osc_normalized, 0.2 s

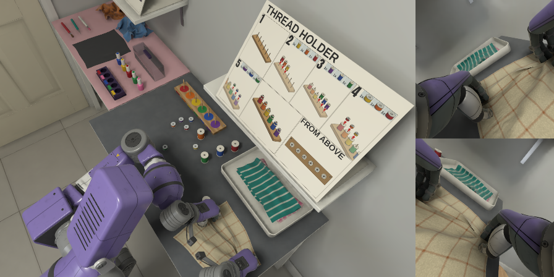R 499 -252 14, 5 -1 -100, 100 -5 5, 11, tips 16 37 123, 21 62 125, 4 63 125, -12 58 122. L 506 -75 16, 3 0 -100, -100 5 -3, 22, tips 15 -28 125, 21 -64 125, 4 -65 126, -12 -65 122. Base. Camera 274 -368 1081, 34 45 -83, 79 -61 0

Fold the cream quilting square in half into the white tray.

[0.000, 0.000, 0.000, 0.000, 0.000, 0.000, 0.68, 0.000, 0.000, 0.000, 0.000, 0.000, 0.000, 0.000, 0.000, 0.000, 0.000, 0.000, 0.000, 0.006, -0.001, 0.015, -0.002, 0.035, 0.000, 0.44, -0.003, 0.010, 0.000, 0.000, 0.000, 0.000, 0.000, 0.000, 0.000, 0.000, -0.006, 0.000, 0.000, 0.000, 0.000]
